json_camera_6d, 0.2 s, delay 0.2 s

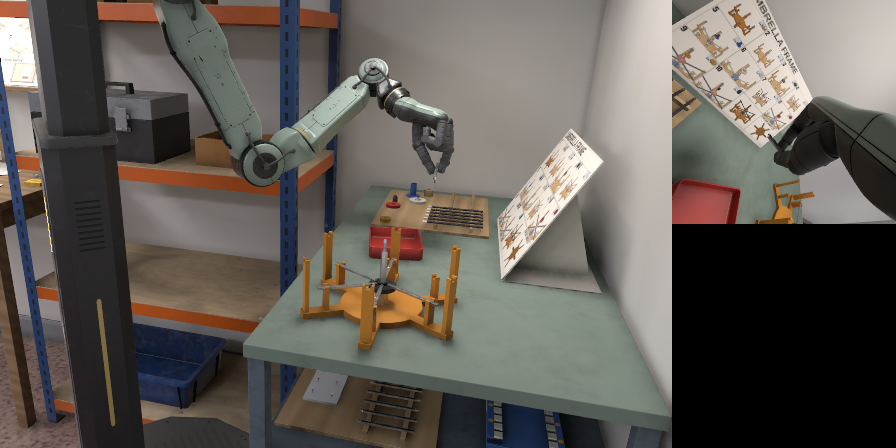R 223 -129 1245, 6 99 -16, 92 -11 -37, 0, tips 20 47 148, 22 67 150, 8 54 76, -13 51 67. Base. Camera 470, 3 -95 -32
{"arm": {"position": [0.223, -0.129, 1.245], "rotation": [0.386, 0.121, 0.915, 0.921, -0.113, -0.374], "gripper": 0.000, "thumb": [0.020, 0.047, 0.148], "index": [0.022, 0.067, 0.150], "middle": [0.008, 0.054, 0.076], "ring": [-0.013, 0.051, 0.067]}, "base": [0.000, 0.000, 0.000]}

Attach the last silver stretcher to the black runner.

{"arm": {"position": [0.190, -0.068, 1.152], "rotation": [0.662, 0.247, 0.708, 0.728, 0.015, -0.686], "gripper": 0.000, "thumb": [0.022, 0.059, 0.144], "index": [0.024, 0.057, 0.146], "middle": [0.008, 0.054, 0.076], "ring": [-0.013, 0.051, 0.067]}, "base": [0.000, 0.000, 0.000]}
